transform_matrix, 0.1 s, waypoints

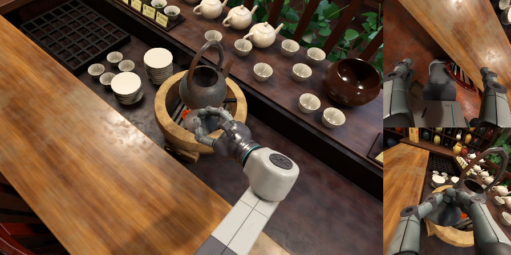R 453 -732 202, 81 49 -31, 58 -74 34, 10, tips 0 -17 145, 12 5 146, -12 16 147. L 563 -51 365, 0 0 -100, 0 -100 0, 126, tips 0 75 145, 12 -74 147, -12 -74 147. Camera 99 -648 744, 51 -8 -86, -8 -100 5
right matrix: 0.069 0.577 0.814 0.453 0.455 -0.744 0.489 -0.732 0.888 0.337 -0.314 0.202; gripper: 0.010; thumb: 0.000 -0.017 0.145; index: 0.012 0.005 0.146; middle: -0.012 0.016 0.147
left matrix: 1.000 0.000 -0.001 0.563 0.000 -1.000 0.003 -0.051 -0.001 -0.003 -1.000 0.365; gripper: 0.126; thumb: 0.000 0.075 0.145; index: 0.012 -0.074 0.147; middle: -0.012 -0.074 0.147

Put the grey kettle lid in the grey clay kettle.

right matrix: 0.124 0.481 0.868 0.491 0.446 -0.808 0.385 -0.766 0.886 0.340 -0.315 0.213; gripper: 0.000; thumb: 0.000 -0.005 0.141; index: 0.012 0.000 0.143; middle: -0.012 0.004 0.143
left matrix: 1.000 0.000 -0.001 0.563 0.000 -1.000 0.001 -0.051 -0.001 -0.001 -1.000 0.365
